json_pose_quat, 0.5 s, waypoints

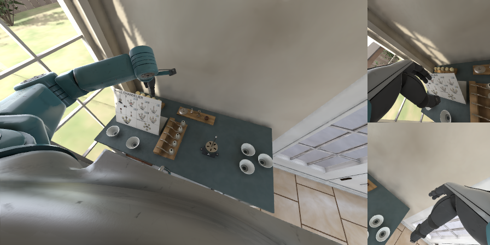R 538 -401 708, 0 0 -100, 100 0 0, 96, tips 15 -12 123, 21 106 124, 4 106 125. L 443 322 531, 3 6 -100, -70 -72 -6, 48, tips 15 -16 124, 21 -78 125, 4 -79 126. Base. Head 20 56. Camera 79 25 911, 53 20 -83, 35 -94 0
{"right": {"position": [0.538, -0.401, 0.708], "rotation": [0.001, 0.707, 0.707, 0.000], "gripper": 0.096, "thumb": [0.015, -0.012, 0.123], "index": [0.021, 0.106, 0.124], "middle": [0.004, 0.106, 0.125]}, "left": {"position": [0.443, 0.322, 0.531], "rotation": [0.034, -0.926, 0.376, -0.001], "gripper": 0.048, "thumb": [0.015, -0.016, 0.124], "index": [0.021, -0.078, 0.125], "middle": [0.004, -0.079, 0.126]}, "base": [0.000, 0.000, 0.000], "head": [0.355, 0.971]}

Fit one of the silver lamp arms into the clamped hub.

{"right": {"position": [0.539, -0.401, 0.581]}, "left": {"position": [0.443, 0.322, 0.404], "thumb": [0.015, -0.015, 0.124]}}
